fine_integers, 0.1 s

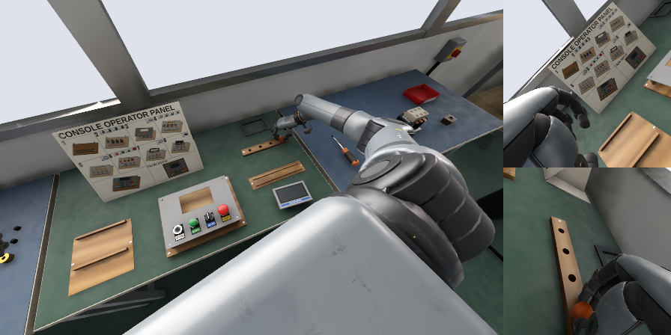R 547 -494 29, 1 0 -100, 77 64 1, 20, tips 17 29 123, 25 66 125, 6 65 124, -13 41 58. L 420 393 291, 0 0 -100, -91 42 0, 19, tips 18 -21 108, 26 -70 109, 6 -44 75, -13 -40 67. Base. Head -33 57. Camera 109 -38 715, 45 -29 -84, -54 -84 0
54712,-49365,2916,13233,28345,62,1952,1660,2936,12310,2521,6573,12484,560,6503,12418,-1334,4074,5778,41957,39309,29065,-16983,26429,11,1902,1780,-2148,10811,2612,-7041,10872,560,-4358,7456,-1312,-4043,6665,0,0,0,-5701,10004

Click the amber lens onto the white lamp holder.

54693,-49230,3801,13234,28345,60,468,1865,4727,11741,2425,5601,12242,560,5679,12091,-1321,4091,5729,41956,39313,29062,-16984,26430,10,1947,1832,-2159,10811,2618,-7028,10866,560,-4397,7427,-1316,-4043,6675,0,0,2,-5686,10002
